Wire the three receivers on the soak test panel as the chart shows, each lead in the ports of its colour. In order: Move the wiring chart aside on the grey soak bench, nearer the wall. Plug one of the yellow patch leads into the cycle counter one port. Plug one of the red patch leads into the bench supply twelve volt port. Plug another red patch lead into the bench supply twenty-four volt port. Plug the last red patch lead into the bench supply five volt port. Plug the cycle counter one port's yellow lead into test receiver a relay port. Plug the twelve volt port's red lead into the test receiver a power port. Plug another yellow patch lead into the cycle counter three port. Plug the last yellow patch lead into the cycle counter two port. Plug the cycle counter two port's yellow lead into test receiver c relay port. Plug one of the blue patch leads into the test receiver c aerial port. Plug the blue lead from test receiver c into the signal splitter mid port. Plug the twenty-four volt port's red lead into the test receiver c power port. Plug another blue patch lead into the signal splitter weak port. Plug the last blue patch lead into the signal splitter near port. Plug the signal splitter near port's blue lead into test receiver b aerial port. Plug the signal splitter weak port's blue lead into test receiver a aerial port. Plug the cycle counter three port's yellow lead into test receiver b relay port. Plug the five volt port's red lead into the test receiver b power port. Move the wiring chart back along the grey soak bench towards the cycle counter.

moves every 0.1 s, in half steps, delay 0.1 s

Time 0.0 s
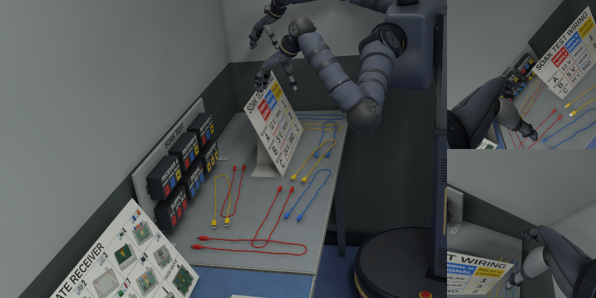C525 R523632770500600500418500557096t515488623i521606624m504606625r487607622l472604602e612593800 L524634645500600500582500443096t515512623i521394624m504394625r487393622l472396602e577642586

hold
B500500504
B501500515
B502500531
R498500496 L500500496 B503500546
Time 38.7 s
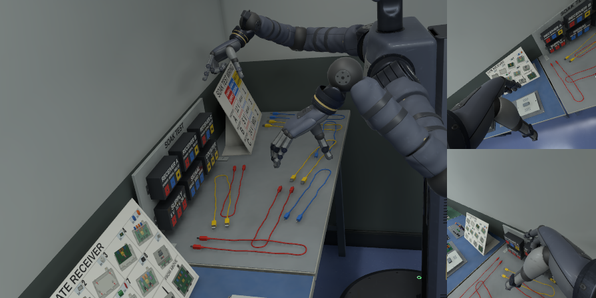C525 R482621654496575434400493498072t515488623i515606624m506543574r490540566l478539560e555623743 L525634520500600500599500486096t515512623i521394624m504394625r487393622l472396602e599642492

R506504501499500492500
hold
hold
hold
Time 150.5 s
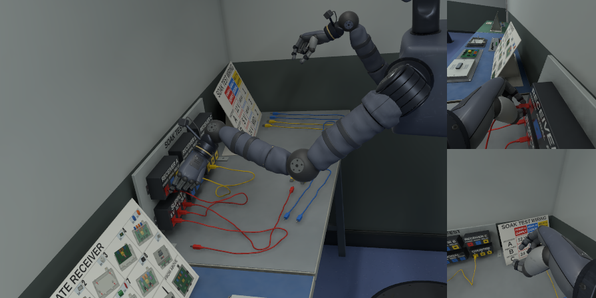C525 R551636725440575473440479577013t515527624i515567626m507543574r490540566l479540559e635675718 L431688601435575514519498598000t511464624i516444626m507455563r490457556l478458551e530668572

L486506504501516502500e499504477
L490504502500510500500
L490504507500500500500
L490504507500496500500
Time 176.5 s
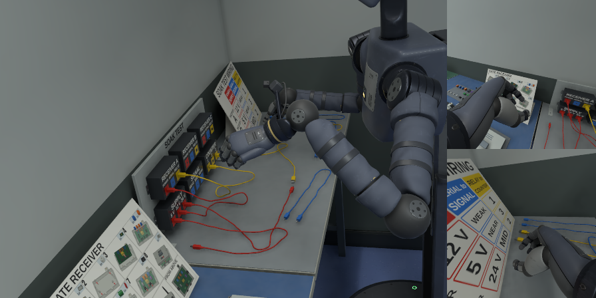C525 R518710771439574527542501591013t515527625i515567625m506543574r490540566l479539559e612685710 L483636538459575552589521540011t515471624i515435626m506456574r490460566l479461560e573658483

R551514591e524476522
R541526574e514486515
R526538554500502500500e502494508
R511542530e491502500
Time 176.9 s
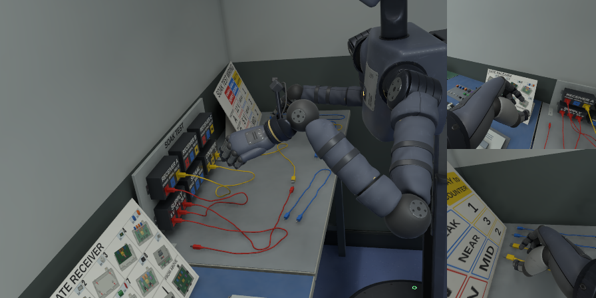C525 R527714789439574528542500591013t515527625i515567625m506543574r490540566l479539559e617680714 L483636538459575552589521540011t515471624i515435626m506456574r490460566l479461560e573658483

R499536512e488506495
R496522500
hold
hold
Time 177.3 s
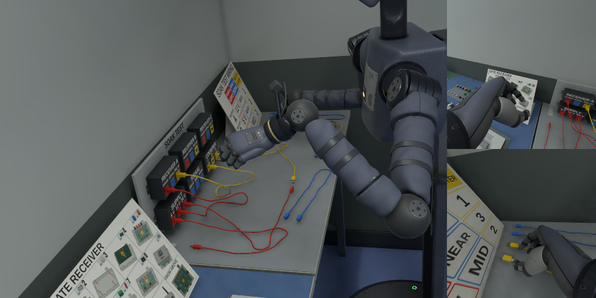C525 R527720791439574529543500590013t515527625i515567625m506543574r490540566l479539559e615681714 L483637538459575552589521540011t515471624i515435626m506456574r490460566l479461560e574658483

hold
R487502504
R474508511
R464520513
R463534511
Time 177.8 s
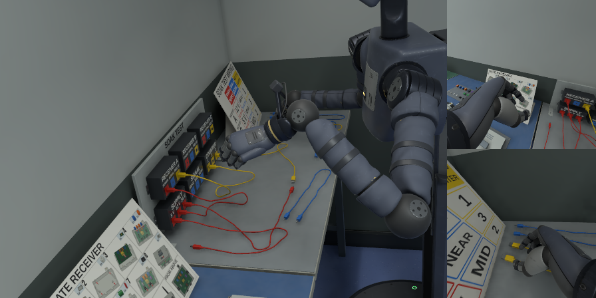C525 R525721792440574529543500590013t515527625i515567625m506543574r490540566l479539559e612681715 L483636538459575552589521540011t515471624i515435626m506456574r490460566l479461560e574658483

R477536507
R492530502
R500520500
R500512500
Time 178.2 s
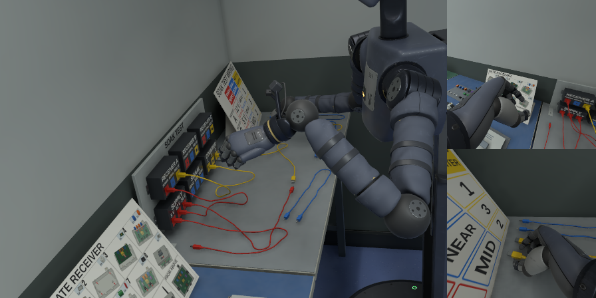C525 R520728794440574529543500590013t515527625i515567625m506543574r490540566l479539559e605683714 L483637538459575552589521540011t515471624i515435626m506456574r490460566l479461560e573658483

hold
hold
Rt499505500i500497500
R501506502i500496500
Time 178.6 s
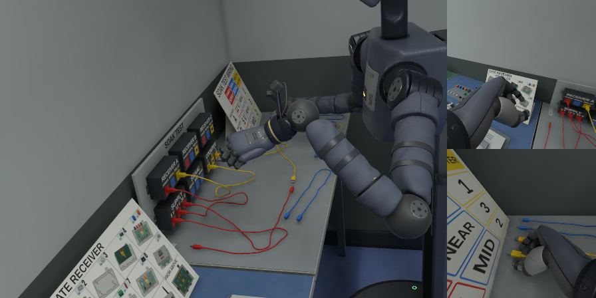C525 R520729794439574529543500590013t516527625i515567625m506543574r490540566l479539559e604683713 L483636538459575552589521540011t515471624i515435626m506456574r490460566l479461560e574658483

Rt499506500i500496500
Rt498507499i500495500
Rt498507499i500495500
Rt498506500i500494500
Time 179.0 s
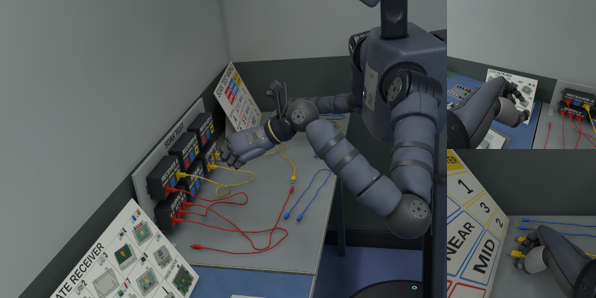C525 R520729794439574529543500590007t517531625i515564626m506543574r490540566l479539559e604683713 L483637538459575552589521540011t515471624i515435626m506456574r490460566l479461560e574658483

Rt499505500i501493500
Rt499504498i500494498
Rt500513495i502486495m500500498r500501498l500500499
Rt501521491i504478491m500500497r500500497l500500497
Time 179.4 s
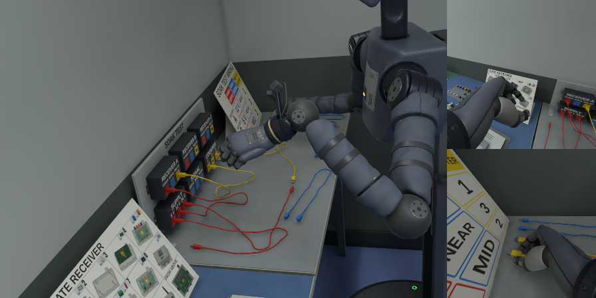C525 R520729794439574529543500590002t516535625i516561627m506543574r490540566l479539559e604683713 L483636538459575552589521540011t515471624i515435626m506456574r490460566l479461560e573658483

Rt502525490i505477490m500500497
Ri504476490m500500497r500500497l501501497
Rm500500497r500500497
Rm500500497l501501498
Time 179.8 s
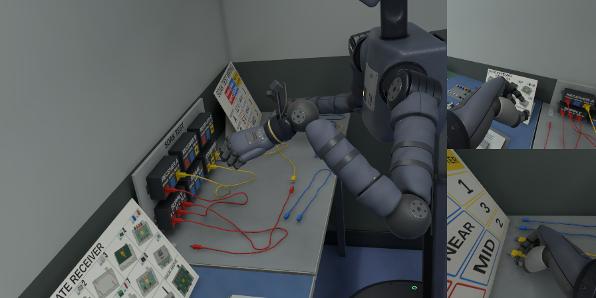C525 R520729794439574529543500590001t516536624i515559625m506543570r490540562l479540556e604683713 L483636538459575552589521540011t515471624i515435626m506456574r490460566l479461560e574658483

Rm500500497r500500497l500500498
R502504499
R505488497i504477490m500500497r500501497l500500498e514494506
R513468496e528490511
R523432493t501521492i502480492m500500497r500501498l500501498e543482515
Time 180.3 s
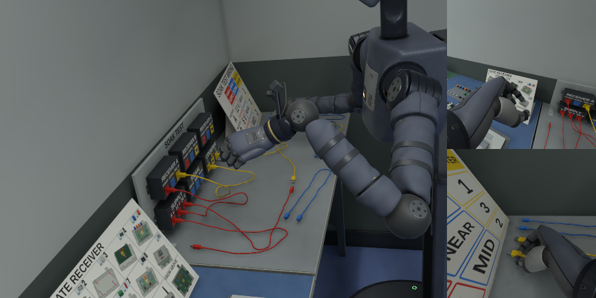C525 R520729794439574529543500590001t516536624i516559625m506544567r490540559l479540553e605683714 L483637538459575552589521540011t515471624i515435626m506456574r490460566l479461560e573658483

R530406489500498500500t502513496i496486495r500501498e553476516
R530396479t506511496i497488495m500501498e553474516
R522402467500498500500t507514495i503485495r500501499e544480512
R499422445500496500500t504517494i503483494m500501499r500502499e525492501
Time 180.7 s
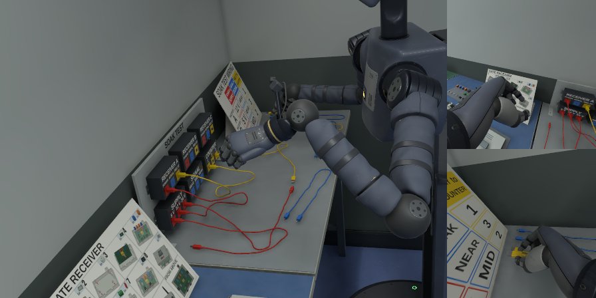C525 R526711791439574528542500591001t514536624i515560626m506544564r490542556l478541551e615678717 L483636538459575552589521540011t515471624i515435626m506456574r490460566l479461560e573658483

R477446422t502520493i503481493e505506491
R461476408500498500500t501522491i503479491e486516485
R451496401500498500500t501524490i504476490e473524482
R447506401e463526480
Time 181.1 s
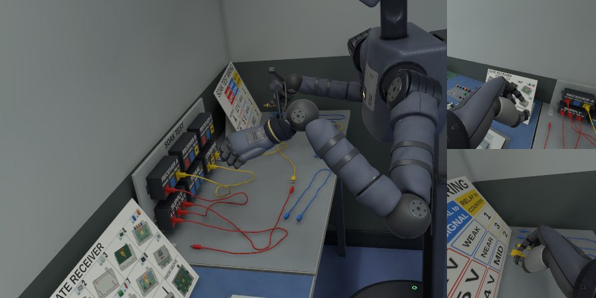C525 R523699776439574528541500591001t517536624i515560626m506545563r490543556l478542551e617679716 L483636538459575552589521540011t515471624i515435626m506456574r490460566l479461560e573658483

R446508404500496500500t501520492i503479491e458526478
R446508404t503517494i497481492e455526476
R446508404t507510497i496488495l500501499e450528471
R446508404498498501500i502489496e448526467
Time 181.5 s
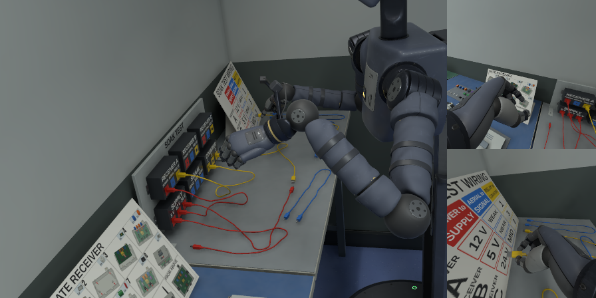C525 R511700755439574527539499592001t513536624i515560626m506545563r490543556l478542551e609684711 L483636538459575552589521540011t515471624i515435626m506456574r490460566l479461560e573658483

R446508404498496501500e447524464
R448508403t501511497e446524462
R449508405500496500500e444522459
R449508405e442520455
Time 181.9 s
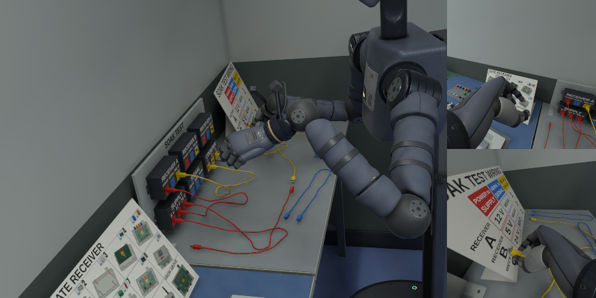C525 R500702735438574525538500593002t518536624i516560625m507545563r490543556l478542550e597690703 L483636538459575552589521540011t515471624i515435626m506456574r490460566l479461560e573658483

R446508404e440516451
R446510404500498500500
R447510406500496500500
R446514408
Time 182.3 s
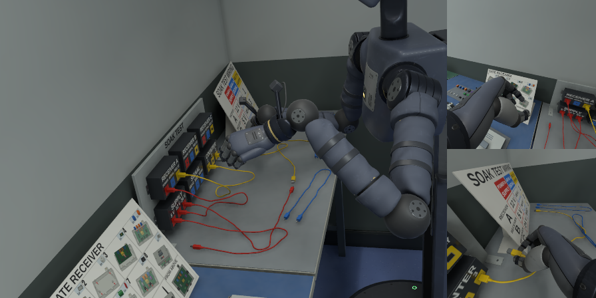C525 R488704714438574525536500593002t517535625i516560625m507545563r490543556l478542550e584693693 L483636538459575552589521540011t515471624i515435626m506456574r490460566l479461560e573658483

R441520416498496501500e442500446
R441532440e449494460
R448540467
R460542491t500514495i502487496l501499501
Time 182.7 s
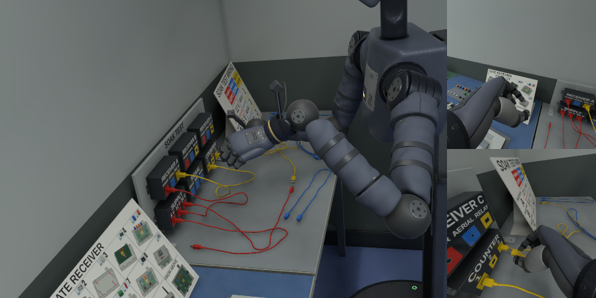C525 R476708697437574523534500594002t517535625i516560625m506545563r490543556l478542550e573694682 L483637538459575552589521540011t515471624i515435626m506456574r490460566l479461560e573658483

R470536503t500516494i502484495
R481524507t501519493i503482494
R489514505t502520492i504479492
R495506503t501513496i502485495
